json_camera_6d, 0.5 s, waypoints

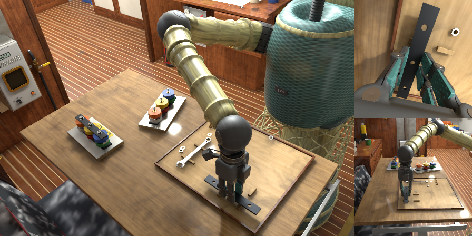R 157 211 896, 8 76 65, 69 -51 51, 26. Camera 1653, -9 -76 -64
{"arm": {"position": [0.157, 0.211, 0.896], "rotation": [-0.716, -0.405, 0.568, 0.693, -0.512, 0.508], "gripper": 0.026}}

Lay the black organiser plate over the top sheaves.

{"arm": {"position": [0.111, 0.110, 0.916], "rotation": [-0.543, -0.511, 0.666, 0.836, -0.406, 0.370], "gripper": 0.018}}
